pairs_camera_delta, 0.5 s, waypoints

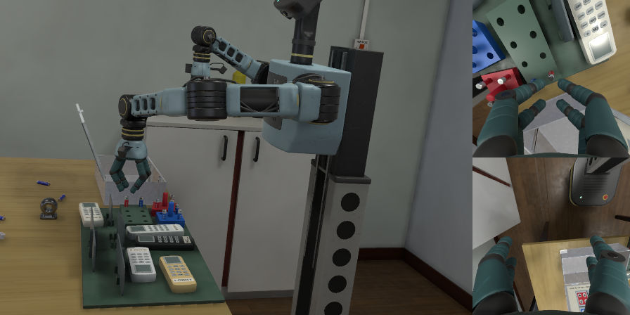R -134 -201 1919, -10 97 23, 19 24 -95, 112, tips 19 -66 131, 19 66 131, -19 66 131, -19 -66 131. L -295 78 1516, -10 97 22, -98 -13 12, 17, tips 19 17 131, 19 -16 131, -19 -16 131, -19 16 131. Base. Camera 525, 10 -97 -23

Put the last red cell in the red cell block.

R: position x=+0 y=+0 z=+0 rotation rx=+0.0 ry=+0.0 rz=+0.1 thumb thumb_x=+0 thumb_y=+0 thumb_z=+0 index index_x=+0 index_y=+0 index_z=+0 ring ring_x=+0 ring_y=+0 ring_z=+0 | L: position x=-3 y=+24 z=+5 rotation rx=+0.4 ry=-0.1 rz=+0.4 grip=-1 thumb thumb_x=+0 thumb_y=+0 thumb_z=+0 index index_x=+0 index_y=+1 index_z=+0 middle middle_x=+0 middle_y=+0 middle_z=+0 ring ring_x=+0 ring_y=+0 ring_z=+0
